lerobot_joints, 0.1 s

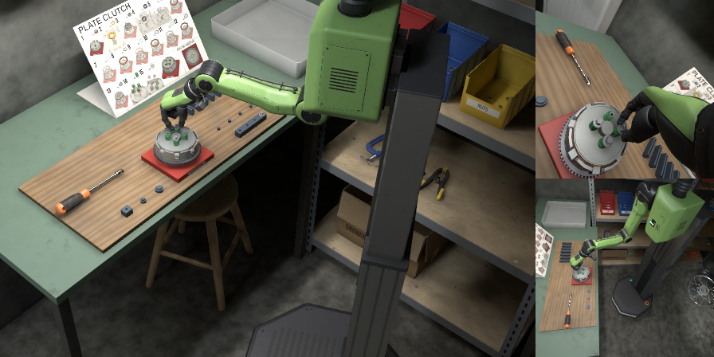R joints 6 6 95 -64 0, 526 -213 970, 0 -10 -99, 100 -1 0, 0, tips 5 37 125, 24 58 126, 6 45 77, -10 41 68. Torso joints 928. Base. Camera -66 1321 2317, 15 -71 -69, -97 -24 4
{"j1.pos": 6.5, "j2.pos": 6.0, "j3.pos": 94.8, "j4.pos": -64.2, "j5.pos": 0.0, "grip.pos": 0, "thumb_x.pos": 4.8, "thumb_y.pos": 37.2, "thumb_z.pos": 124.8, "index_x.pos": 23.8, "index_y.pos": 58.2, "index_z.pos": 125.9, "middle_x.pos": 6.1, "middle_y.pos": 44.6, "middle_z.pos": 77.2, "ring_x.pos": -10.2, "ring_y.pos": 41.1, "ring_z.pos": 67.8, "t1.pos": 928.5, "forward.pos": 0.0, "left.pos": 0.0, "turn_left.pos": 0.0}

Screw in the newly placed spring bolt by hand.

{"j1.pos": 6.4, "j2.pos": 6.0, "j3.pos": 94.8, "j4.pos": -64.2, "j5.pos": 0.1, "grip.pos": 0, "thumb_x.pos": 9.8, "thumb_y.pos": 40.0, "thumb_z.pos": 124.8, "index_x.pos": 21.3, "index_y.pos": 54.9, "index_z.pos": 124.8, "middle_x.pos": 6.1, "middle_y.pos": 44.6, "middle_z.pos": 77.2, "ring_x.pos": -10.1, "ring_y.pos": 41.1, "ring_z.pos": 67.5, "t1.pos": 928.4, "forward.pos": 0.0, "left.pos": 0.0, "turn_left.pos": 0.0}
